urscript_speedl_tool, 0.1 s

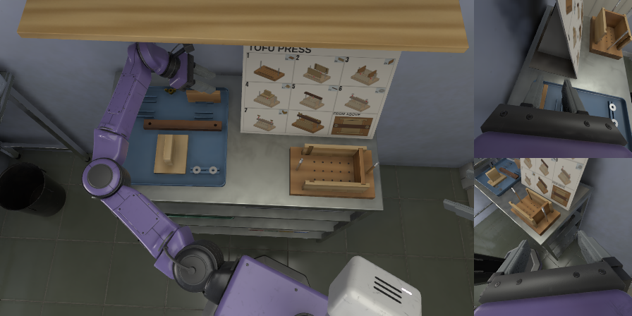R 540 840 226, -56 64 53, 69 0 72, 94. L -85 909 572, 76 65 2, 3 0 -100, 38. Base. Camera 1048, -1 94 35, 100 1 0

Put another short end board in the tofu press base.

speedl(in_tool([0.000, 0.000, 0.000, 0.00, 0.00, 0.00]), a=5) # right
rq_move(0) # right
speedl(in_tool([-0.108, -0.020, 0.066, -0.05, 0.00, 0.06]), a=5) # left
rq_move(152) # left
set_base([0.000, 0.000, 0.00])
